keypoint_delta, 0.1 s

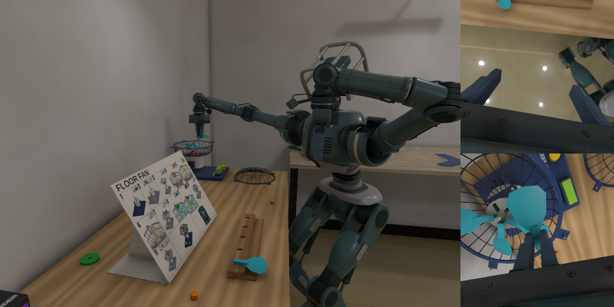R -173 264 1542, 0 100 -1, 91 -1 -42, 11. L 254 176 773, -1 100 0, 33 0 95, 110. Base. Camera 507, 0 23 97, 100 0 0

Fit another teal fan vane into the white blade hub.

R479499546506500497489500511 L500500500 B500500500
